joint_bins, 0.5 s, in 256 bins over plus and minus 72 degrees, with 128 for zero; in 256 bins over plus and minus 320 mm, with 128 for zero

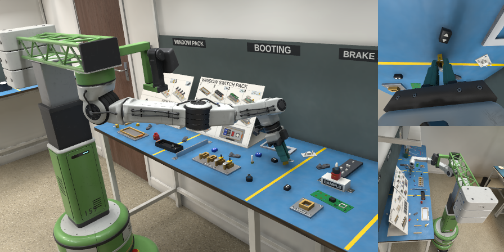R joints -28 85 -95 51 -112 74 -113, 761 550 890, 36 10 -93, -27 96 0, 15. Torso joints 395. Base. Camera 1516 -553 1581, -72 59 -37, 66 75 -10

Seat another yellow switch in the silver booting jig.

144 132 138 162 135 142 178 1 128 128 128 128
